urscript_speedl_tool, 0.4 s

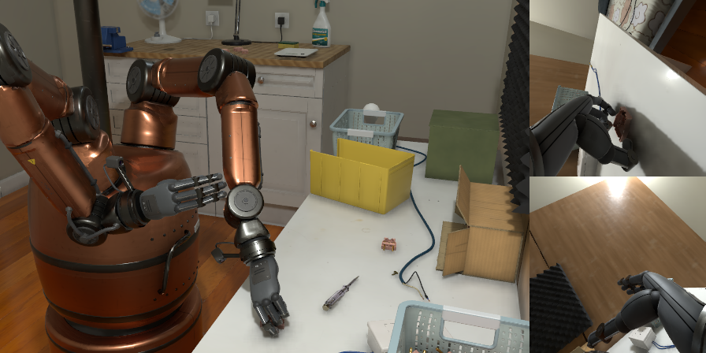R -93 327 856, 89 -16 44, 37 -31 -87, 81, tips 13 -10 103, 18 89 104, 3 90 105, -11 90 102. L 23 585 823, 43 90 -2, 6 0 100, 30, tips 13 -10 91, 13 -68 91, 5 -37 62, -8 -34 55. Camera 585, 0 35 94, 100 0 0

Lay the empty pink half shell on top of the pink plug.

speedl(in_tool([0.000, 0.000, 0.000, 0.00, 0.00, 0.00]), a=5) # right
rq_move(0) # right
set_thumb([0.000, 0.000, 0.000]) # right
set_index([0.000, 0.000, 0.000]) # right
set_middle([0.000, 0.000, 0.000]) # right
set_ring([0.000, 0.000, 0.000]) # right
speedl(in_tool([0.000, 0.000, 0.000, 0.00, 0.00, 0.00]), a=5) # left
rq_move(195) # left
set_thumb([0.002, -0.012, -0.001]) # left
set_index([0.003, 0.015, 0.000]) # left
set_middle([0.000, 0.000, 0.000]) # left
set_ring([0.000, 0.000, 0.000]) # left
